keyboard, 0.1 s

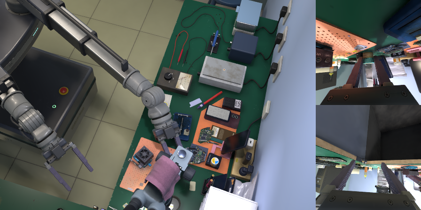R -220 1133 350, 58 57 -58, 70 0 71, 80. L 108 1128 403, 38 55 -74, 89 0 46, 34. Camera 1157, 3 87 48, 100 -3 0

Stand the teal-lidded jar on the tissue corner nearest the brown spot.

L> a4 r9 w11 k3 q2 l1 x9
